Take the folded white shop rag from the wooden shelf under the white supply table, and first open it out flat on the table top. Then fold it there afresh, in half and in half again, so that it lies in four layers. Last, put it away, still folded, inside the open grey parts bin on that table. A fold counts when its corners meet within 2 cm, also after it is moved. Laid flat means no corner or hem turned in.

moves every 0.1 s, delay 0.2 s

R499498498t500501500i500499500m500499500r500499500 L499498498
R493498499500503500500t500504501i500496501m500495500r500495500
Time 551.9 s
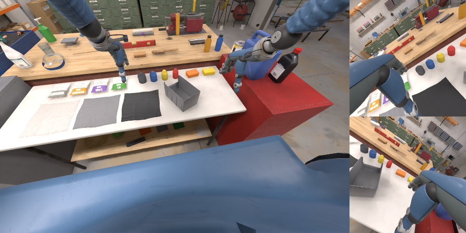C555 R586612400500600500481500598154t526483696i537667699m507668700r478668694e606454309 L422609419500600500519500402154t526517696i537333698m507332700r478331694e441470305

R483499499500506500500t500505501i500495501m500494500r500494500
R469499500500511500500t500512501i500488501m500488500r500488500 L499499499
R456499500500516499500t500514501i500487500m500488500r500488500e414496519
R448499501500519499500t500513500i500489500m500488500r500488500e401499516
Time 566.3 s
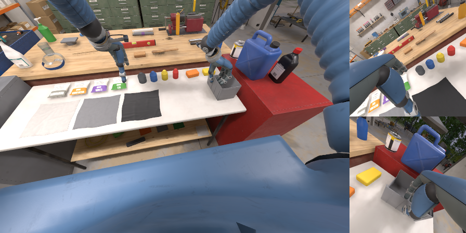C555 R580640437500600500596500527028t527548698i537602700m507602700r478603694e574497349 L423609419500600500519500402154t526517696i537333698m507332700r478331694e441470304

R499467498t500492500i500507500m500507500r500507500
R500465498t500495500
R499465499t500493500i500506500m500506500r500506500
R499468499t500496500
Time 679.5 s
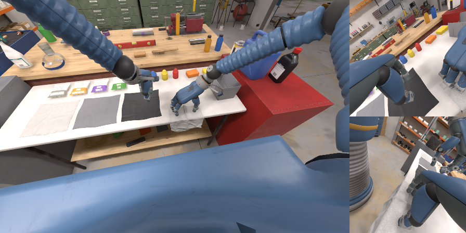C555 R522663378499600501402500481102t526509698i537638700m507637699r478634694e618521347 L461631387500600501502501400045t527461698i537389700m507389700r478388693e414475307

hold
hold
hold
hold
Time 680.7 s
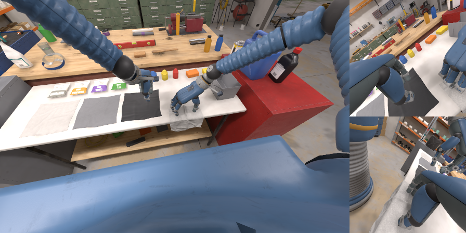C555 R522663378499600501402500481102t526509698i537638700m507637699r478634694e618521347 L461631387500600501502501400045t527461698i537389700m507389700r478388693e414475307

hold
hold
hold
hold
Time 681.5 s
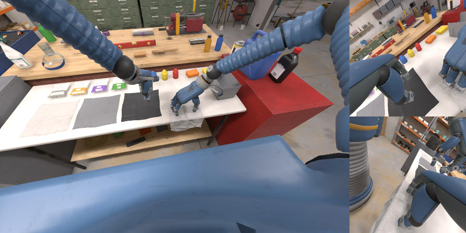C555 R522663378499600501402500481102t526509698i537638700m507637699r478634694e618521347 L461631387500600501502501400045t527461698i537389700m507389700r478388693e414475307

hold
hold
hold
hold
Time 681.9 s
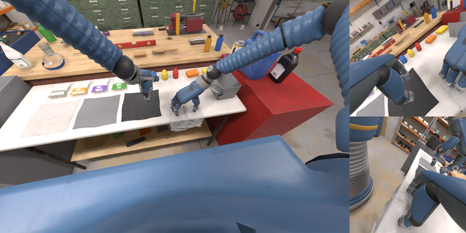C555 R522663378499600501402500481102t526509698i537638700m507637699r478634694e618521347 L461631387500600501502501400045t527461698i537389700m507389700r478388693e414475307

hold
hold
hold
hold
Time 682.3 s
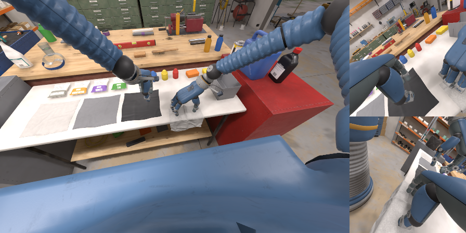C555 R522663378499600501402500481102t526509698i537638700m507637699r478634694e618521347 L461631387500600501502501400045t527461698i537389700m507389700r478388693e414475307

R499500500
R499500502t501500500m500501501r500501500
R499500503t500495500i500506500m500507501r500509500
R499501504t500497500i500505500m500506500r500510500
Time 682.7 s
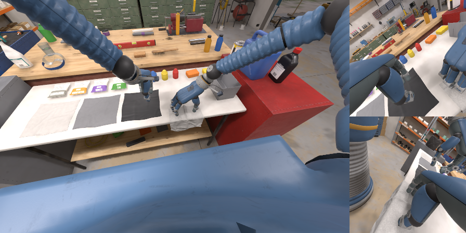C555 R522663378499600500402500481103t526509698i537638700m507637699r478634694e618521347 L461631387500600501502501400045t527461698i537389700m507389700r478388693e413475307

R499501504t500489500i500513500m500514500r500517500
R499501504t500495500i500504500m500507500r500507500
R499500504t500487499i500510500m500515500r500511500
R499500505m500513500
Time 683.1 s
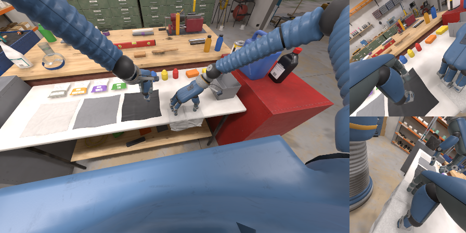C555 R521663380499600500402499481120t526502698i537648700m507647699r478648694e617522347 L461631387500600501502501400045t527461698i537389700m507389700r478388693e414475307

R498500508t500491499m500513500
R496500512t500497500
R495499519t500500501
R493499525t500503501i500501500m499502500r500498500
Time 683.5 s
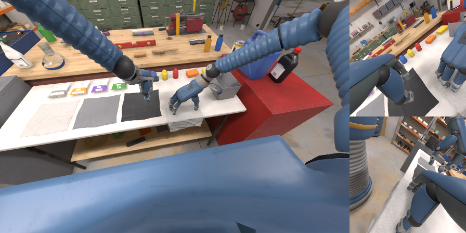C555 R521663382499600500402499481140t527492697i537655700m507660699r478656694e617523347 L461631387500600501502501400045t527461698i537389700m507389700r478388693e413475307

R493499530t500507501i500499500m499498500r500497500
R492500532t500511501i500496500m500495500
R493500533t500515502i500492501m500493501
R492500532t499512501
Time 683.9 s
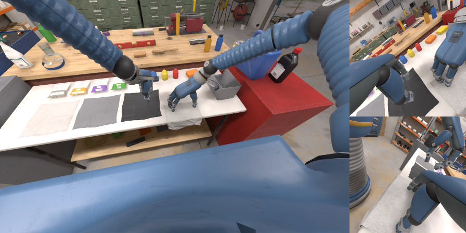C555 R519663391499600500402499481136t527496699i537655700m507661699r478653694e613525349 L461631387500600502502502400045t527461698i537389700m507389700r478388693e414475307

R492500532t499506500r500498500
R492501532t499500499i500501500r500497500
R492501532t499497499m500499500r500497500
R493501532t499496499i500501499r500497500
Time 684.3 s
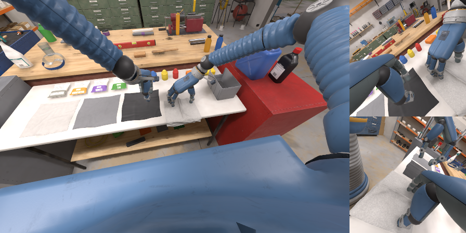C555 R517662402500600499402500480118t528507700i537648701m507656700r478652694e607529352 L461631387500600502502502400045t527461698i537389700m507389700r478388693e414475307

R493500532i500501499
R492500532t499498500m500499500
R492500532r500498500
R492500530
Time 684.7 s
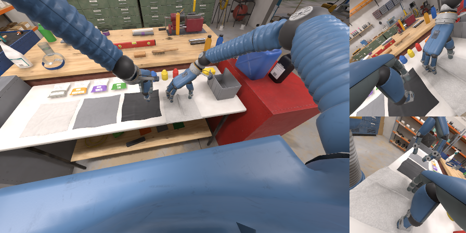C555 R514663412499600499402499480124t527503698i537649700m507655700r478649694e601534354 L461631387500600502502502400045t527461698i537389700m507389700r478388693e414475307

R493500525
R495500518
R498500510t500500499
hold
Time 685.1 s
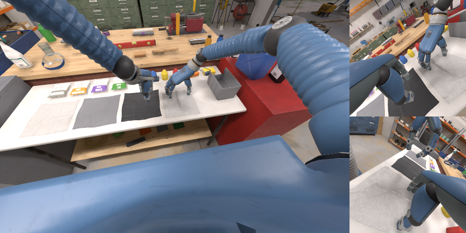C555 R512663422499600499402499480125t527501699i537650700m507654699r478647694e593540356 L461631387500600502502502400045t527461698i537389700m507389700r478388693e414475307

hold
Ri500499500m499499500r500499500
Rm499498500
Rt500501500
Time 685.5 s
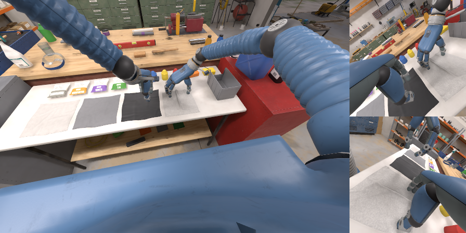C555 R512663424499600500402499481125t527501698i537650700m508654699r478647694e590542356 L461631386500600501502501400045t527461698i537389700m507389700r478388693e414475307

Ri500499500m500498500r500499500
hold
R500496498r500499500
R500491498t499501500i500499500r500499500
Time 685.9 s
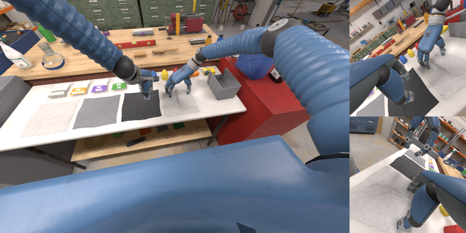C555 R512663424499600500402499481123t527501698i537649700m507653699r478646694e591541356 L461631387500600501502501400045t527461698i537389700m507389700r478388693e414475307

R500484499 L500499499
R499475499t500496500i500503500r500507500
R502470497500502500500t500495500i500505500m500501500r500508500 L501499500
R505469496500506500500 L503500501
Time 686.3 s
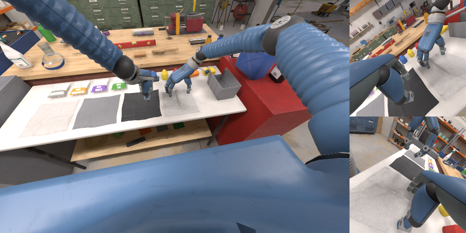C555 R512660424499600500402499481122t526502698i537648700m507652699r478645694e591540356 L461631386500600501502501400045t527461698i537389700m507389700r478388693e414475307

R511473494500511500500t500503500i500499500m500499500r500497500 L504500502500499500500
R516477493499517500500t500510501i500495500m500497500 L504500502
R519481491499521500500t500505500i500498500m500496500r500498500 L503500503500498500500
R521482490499523500500t500506500i500496500m500495500r500496500 L503501503
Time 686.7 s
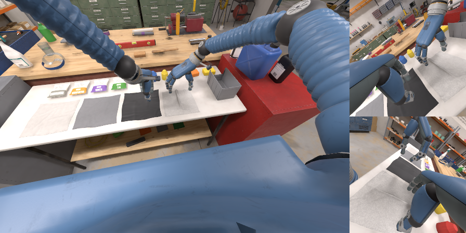C555 R514651423500600501401500489126t526499698i537651700m507652699r478650694e596531355 L463631387500600501502501400045t527461698i537389700m507389700r478388693e415475307

R521483489500523500500t500509500i500489500m500488500r500489500 L503501503
R522483489500523500500t500505500m500488500 L504501502501499500500
R521484489499523500500t500511500i500489500m500488500r500489500 L505501503501498500500
R521485490499523500500t500501500i500499500m500500501r500496500 L506501503
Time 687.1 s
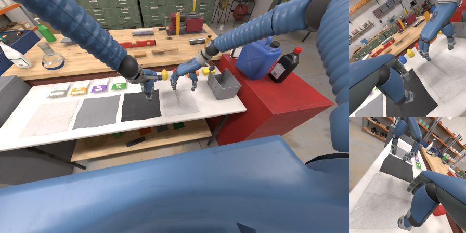C555 R521646421500600501401500516107t526510698i537642700m507642699r478642694e607519350 L464632389500600501504501400045t527461698i537389700m507389700r478388693e418475308

R520486491499523500500t500509500i500497500m500499500r500496500 L507502504500498500500
R521488491499523499500t500501500i500497500m500496500r500497500 L507502505
R521489491499522499500t500510500i500488500m500488500r500489500 L508503505500498500500i500501500m500501500r500501500
R520490491499522499500t500511500i500488500m500488500r500488500 L510503505501498500500
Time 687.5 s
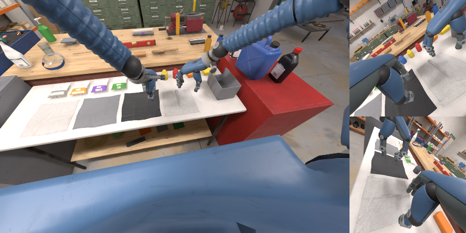C555 R528642418499600501410499543094t527516698i537636700m507637700r478635694e613506344 L466633391500600501506501400045t527461698i537389700m507389700r478388693e421477309

R520492492500523499500i500488500m500488500r500488500 L511503504501497500500
R520493493499523499500t500508500i500495500m500495500r500495500 L513504504
R520495493499523499500t500507500i500495500m500495500r500494500 L513504505501497500500t500499500
R519496494499523498500t500502500i500495500m500495500 L514505506
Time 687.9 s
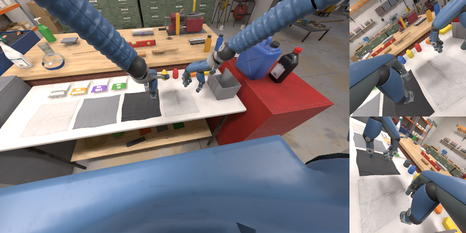C555 R535639416499600501425498566069t527527698i537622700m507622700r478621694e612494340 L469634393500600501509501400045t527461698i537390700m507390700r478389693e425478311

R519497494499523498500t500503500i500494500m500495500r500494500 L515505506501497500500
R518497494499523498500t500503500i500494500m500495500 L516505507501497500500
R518498494499523498500t500504500i500494500m500495500r500495500 L516505506
R518498494500523498500t500504500m500495500 L517505506500497500500
